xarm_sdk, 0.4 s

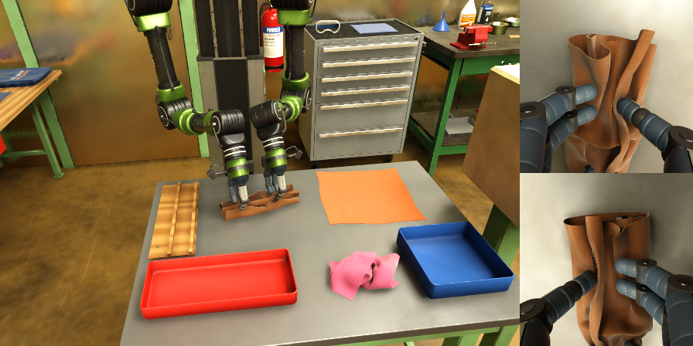R 455 55 882, -2 -1 -100, -93 -37 2, 17, tips 0 -18 145, 12 17 146, -12 17 146. L 409 161 882, -2 -1 -100, 93 38 -2, 19, tips 0 19 145, 12 -18 146, -12 -16 146. Base. Camera 1353 162 1560, -84 -4 -54, -3 100 -4
right.set_servo_cartesian([455.2, 55.2, 881.6, 178.6, 0.0, -68.5])
right.set_gripper_position(117)
right.move_thumb(0.0, -17.5, 144.9)
right.move_index(11.5, 17.1, 145.7)
right.move_middle(-11.5, 16.8, 145.9)
left.set_servo_cartesian([408.7, 161.1, 882.3, -178.9, 0.0, 112.1])
left.set_gripper_position(127)
left.move_thumb(0.0, 18.8, 144.8)
left.move_index(11.5, -17.9, 146.2)
left.move_middle(-11.5, -16.4, 146.3)
base.move(0.0, 0.0, 0.0)

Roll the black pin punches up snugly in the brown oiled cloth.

right.set_servo_cartesian([454.9, 55.7, 886.1, 178.1, 0.2, -68.5])
right.set_gripper_position(154)
right.move_thumb(0.0, -20.8, 145.6)
right.move_index(11.5, 20.1, 146.2)
right.move_middle(-11.5, 20.2, 146.4)
left.set_servo_cartesian([408.3, 160.5, 886.8, -178.0, -0.1, 112.1])
left.set_gripper_position(157)
left.move_thumb(0.0, 21.4, 144.8)
left.move_index(11.5, -20.4, 146.2)
left.move_middle(-11.5, -19.4, 146.3)
base.move(0.0, -0.2, 0.0)
